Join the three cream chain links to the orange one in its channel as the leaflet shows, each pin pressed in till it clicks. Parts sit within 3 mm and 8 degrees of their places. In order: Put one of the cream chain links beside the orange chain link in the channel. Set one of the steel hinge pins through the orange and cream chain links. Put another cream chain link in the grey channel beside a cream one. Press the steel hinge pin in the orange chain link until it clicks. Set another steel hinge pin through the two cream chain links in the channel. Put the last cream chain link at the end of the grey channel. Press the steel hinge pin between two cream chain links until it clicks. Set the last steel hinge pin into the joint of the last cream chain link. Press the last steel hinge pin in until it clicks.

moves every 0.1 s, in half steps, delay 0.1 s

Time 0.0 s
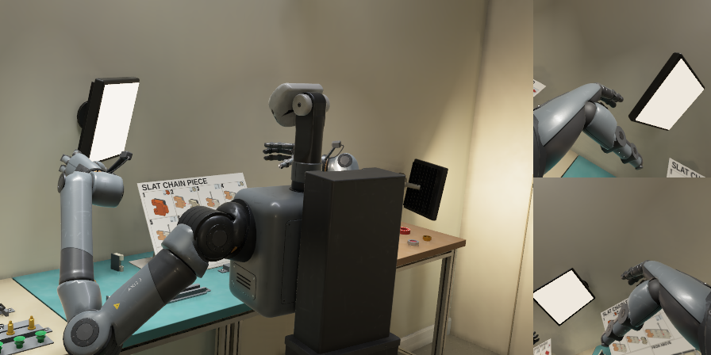C511 R510575721408512464462471588096t517487622i529606624m506607625r482607621e582644658 L394575637505523597592538487096t517513622i529394624m506393625r482393621e426636523

hold
R500496500 L500496500
R500484500e500484500 L500484500e500484500
R500470500e500468500 L500470500e502468499
R502458499e500458500 L502458499e500458500
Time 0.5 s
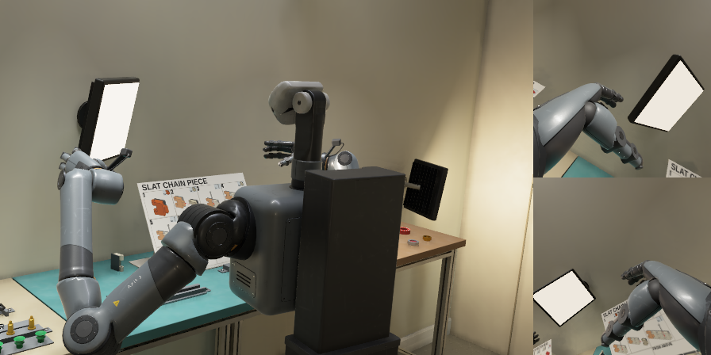C511 R509571721408512464462471588096t517487622i529606624m506607625r482607621e582641658 L393572637505523597592538487096t517513622i529394624m506393625r482393621e426632523

R502448499e500454504 L502448499e495454503
R500448500e500454504 L500448500e495454503
R500454500e501456502 L500454500e498456501
R500458500e500458500 L500458500e500458500
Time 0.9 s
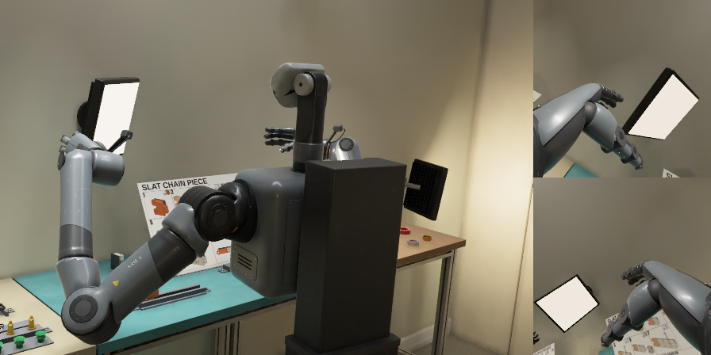C511 R510559721408512464462471588096t517487622i529606624m506607625r482607621e583630659 L394559637505523597592538487096t517513622i529394624m506393625r482393621e425622524

R500458500e500460500 L500458500e500458500
R500462500e499462498 L500462500e502460499
R500460500e500460500 L500460500e502460499
R500458500e500460500 L500458500e500460500
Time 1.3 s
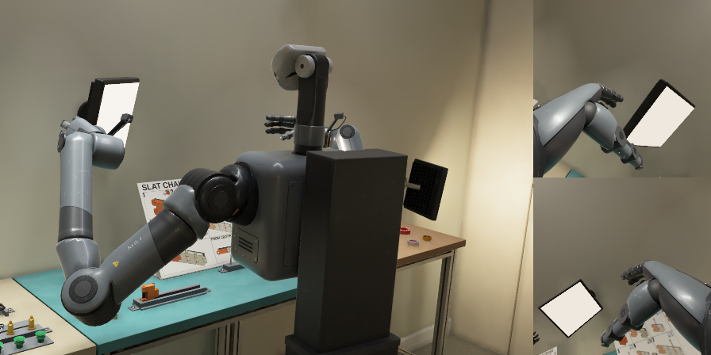C511 R510551721408512464462471588096t517487622i529606624m506607625r482607621e582621659 L394552637505523597592538487096t517513622i529394624m506393625r482393621e425613524

R500460500e499460498 L500462500e502460499
R500472500e501464493 L499472498e509464495
R502486499e501480493 L499484498e509480495
L502496499
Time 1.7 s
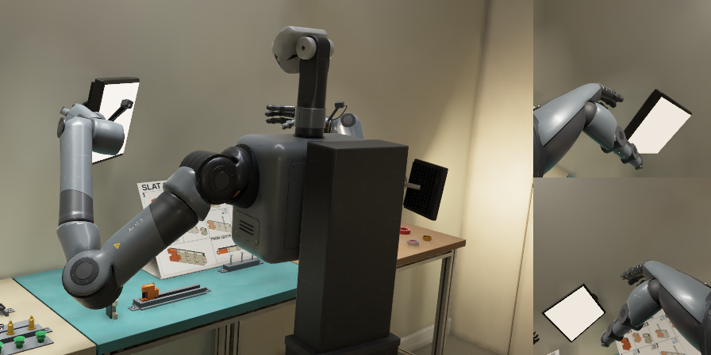C511 R510545721408512464462471588096t517487622i529606624m506607625r482607621e582614658 L394546637505523597592538487096t517513622i529394623m506393625r482393621e426606523

R500500500
hold
hold
hold
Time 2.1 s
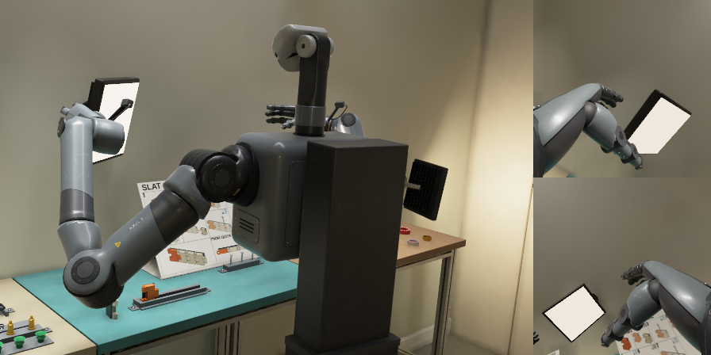C511 R510545721408512464462471588096t517487622i529606623m506607625r482607621e582614658 L394546637505523597592538487096t517513622i529394623m506393625r482393621e426606523

hold
Lr501513502
Lr504545493
Lr505561469
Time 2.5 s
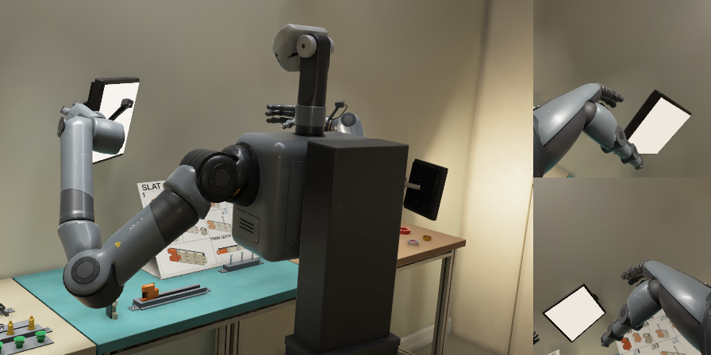C511 R510545721408512464462471588096t517487622i529606623m506607625r482607621e582614658 L394546637505523597592538487096t517513622i529394623m506393625r484409622e426606523

Lr504550451
Lr501524454
Lr500506474
hold
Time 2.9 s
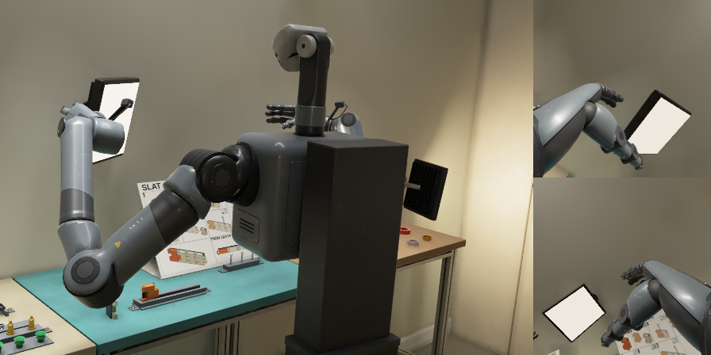C511 R510545721408512464462471588096t517487622i529606624m506607625r482607621e582614658 L394546637505523597592538487096t517513622i529394623m506393625r487459570e426606523

Lr500500496
Lr500500498
Rr501487501
Rr503461495
Rr505439469
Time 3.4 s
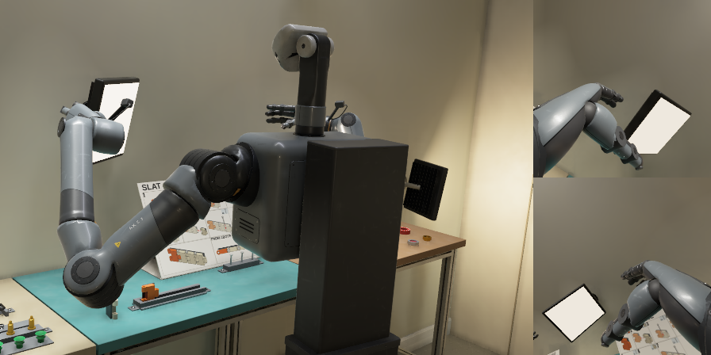C511 R510545721408512464462471588096t517487622i529606623m506607625r483600622e582614658 L394546637505523597592538487096t517513622i529394623m506393625r487460567e426606523

Rr504447452
Rr501473452
hold
Rr500500490
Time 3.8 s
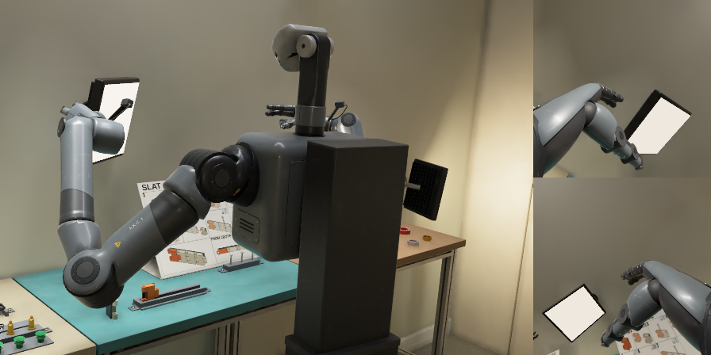C511 R510545721408512464462471588096t517487622i529606624m506607625r487540573e582614658 L394546637505523597592538487096t517513622i529394623m506393625r487460567e426606523

Rt500501500i500499500m500499500r500500497 L500500500t500499500i500501500m500501500
R500502500507502492500t500506502i499494501m500493500 L492514502502502487500t500494502i499506501m500507500
R498506501517502481500t500512502i499489501m500488500 L482536505507506471500t500488502i499511501m500512500
R496512500524504473500t500514502i499486501m500488500 L475554509510508457500t500486502i499514501m500512500
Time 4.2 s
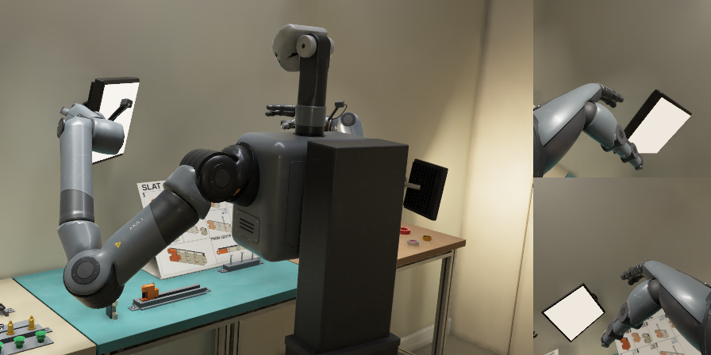C511 R510546721408517465461469587096t517490623i529602624m506603625r487540567e584613659 L393548637507521597594532486096t517510623i529398624m506397625r487460567e428608524

R494520501530504464500t500511500i499488500m500488500 L472566511513510446500t500489500i499512500m500512500
R494526501536504461500t500509499i499488500m500488500 L472572511516510438500t500491499i499512500m500512500
R495530503537502460500t500509499i499489500m500488500 L476572511517510437500t500491499i499511500m500512500
R492534502539500459500t500512500i499488500m500488500 L479568512520510438500t500488500i499512500m500512500e539538524
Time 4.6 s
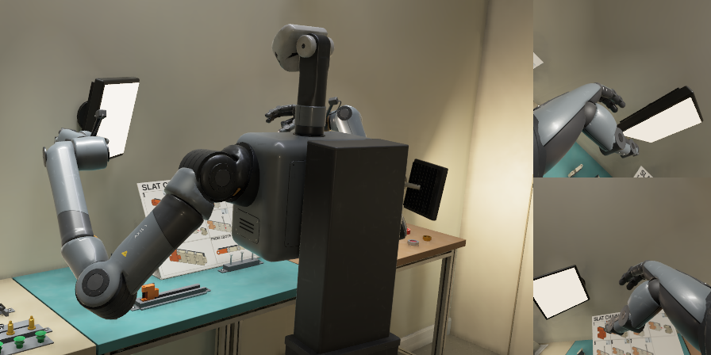C511 R508553722418552477453459578062t517506623i527584625m506586625r487540567e590607663 L387564640521501598597487479062t517494623i527416625m506414625r487460567e434615526

R490538503540500461500t500513500i499488500m500488500 L482562513522508437500t500487500i499512500m500512500e539538528
R490544503538498462500t500511500i499488500m500488500 L486558515522508437500t500489500i500505500m500507500e537534529
R490550503538494462500t500509500i499488500m500488500 L486556515524508438500t500492500i500505500m500505500e538530531
R489556504538490462500t500509500i499494500m500495500 L486552515524506438500t500498500m500503500e539528536
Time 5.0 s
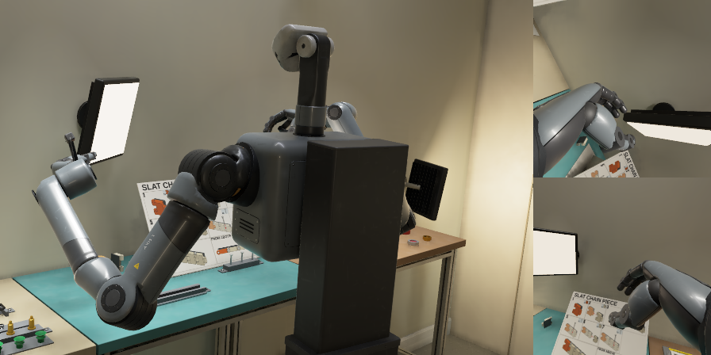C511 R507562723435575493440454566037t517519624i526571625m506573625r487540567e595602664 L384574643523477595582453469040t517482624i526426625m506425625r487460567e443622533

R487564505538488462500t500509500i500496500m500495500 L484550516525504440500t500498500
R485576506536486466500t500501499i500497499 L485546518527504439500t500498500i500503500m500503500r500500499
R484584509533482470500t500499500i500499500m500499500 L483542519527502439500t500501500i500500499m500501500r500500499
R485592511530476472500t500499500m500499500 L481542520527500439500t500499500i500499500r500500501
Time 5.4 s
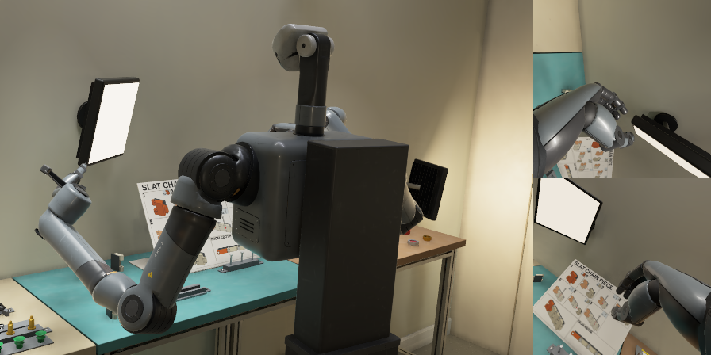C511 R504580725459590514421458543024t517525623i525565624m506567625r487540567e599601664 L379585647506448585548427452034t517479624i526429625m506428625r487460566e451627541

R486598512526472476500t500504500i500498500m500498499r500500499 L481542523529500438500i500499500r500500501
R487602514520472482500t500501500i500499500m500499500 L480540525530500439500e522510534
R486606515516470484500t500501500r500499500 L478542526527498439500e510506522
R483606514516468484500t500504499i500499499m500498499r500500499 L477544529524496438500e501502513
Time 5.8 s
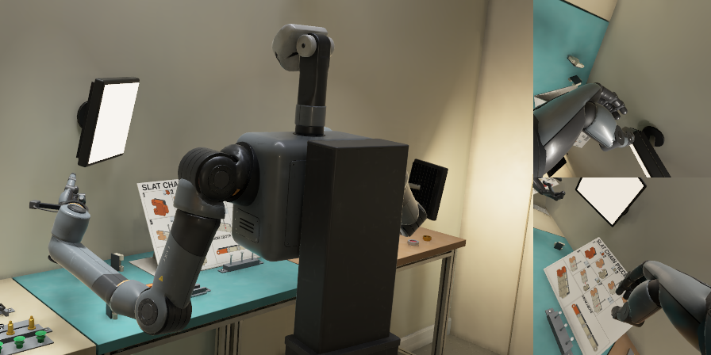C511 R502600728469593521409465521021t517526623i525564625m506566624r487540566e599603662 L375593651481435574516424437034t517479624i526428625m506428625r487460567e455630548

R483604514518468483500t500502500i500501500m500499500r500500501 L477546532524496438500e494498510
R485598513518472478500t500503500i500499500m500498500r500501500 L478548533524496438500e494498517
R485594513517474474500t500503500i500499500m500499500r500500498 L480550537522494437500e491498521
R487580510517478474500t500500501i500501500m500501500r500500499 L483552542519494436500e487498521
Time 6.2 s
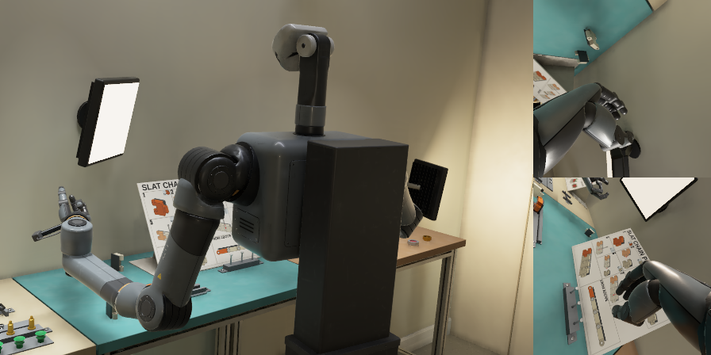C511 R499623732478594527403478496018t517529623i525564624m506564624r487540566e595603664 L368604658448439560484438423034t517479624i526428625m506428625r487460567e454629552

R490562506517484474500t500499500m500501500r500500501 L485556546517494437500
R492548502514488476500r500500502 L489558550515494437500
R497538502509494483500t500499500 L494558554512496436500
R500524500504498491500 L502560561507496436500
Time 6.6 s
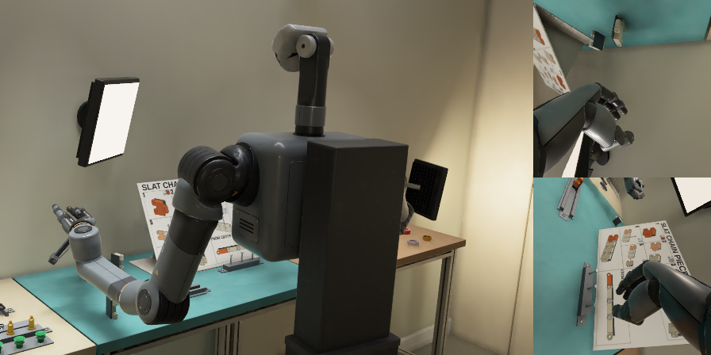C511 R497637734492593536402498483019t517529623i525565624m506565624r487540567e591603667 L364619670420468551460464415034t517478624i526428625m506428625r487460567e450628559

R499510498 L510560566505498435500
R499502498502500499500 L520558567500498436500
L528556565496500436500
R500498500 L531554558490500439500e376400513
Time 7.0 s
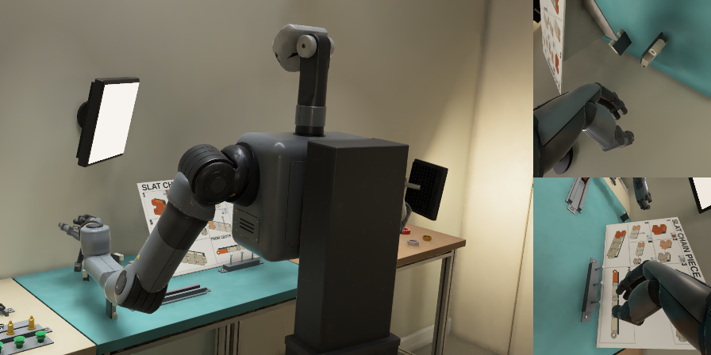C511 R497638733494593537402500482020t517528624i525565624m506565624r487540567e591603666 L368630684413503549451485414034t517478624i526428625m506428625r487460567e429617560

L533552555485502442500e401398536
L545544555481504442500e421396552
L555534552477504444500e433388561
L562526545474506446500e447378572
